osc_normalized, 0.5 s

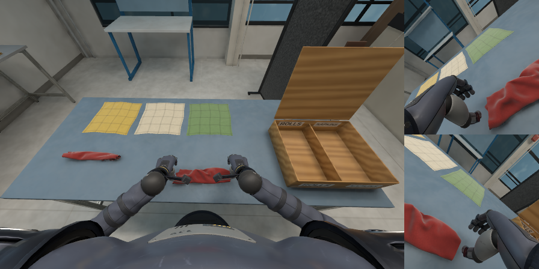R 371 -140 86, 8 0 -100, 100 -1 8, 42, tips 15 19 124, 21 75 126, 4 76 125, -13 76 122, -28 78 109. L 366 138 87, 8 0 -100, -100 2 -8, 41, tips 15 -20 125, 21 -75 125, 4 -75 125, -12 -76 122, -28 -78 109. Base. Head 0 54. Camera 122 0 715, 58 0 -81, 0 -100 0

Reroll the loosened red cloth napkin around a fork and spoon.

[-0.154, 0.085, -0.228, 0.000, 0.016, -0.004, 0.18, 0.000, 0.011, 0.000, 0.000, 0.000, 0.000, 0.000, -0.009, 0.000, 0.000, -0.007, 0.000, 0.000, 0.000, 0.000, -0.174, -0.065, -0.230, 0.001, 0.020, 0.012, 0.17, 0.000, 0.006, 0.000, 0.000, 0.007, 0.000, 0.000, 0.000, 0.000, 0.000, 0.000, 0.000, 0.000, 0.000, 0.000, 0.000, 0.000, 0.000, 0.000, 0.000]
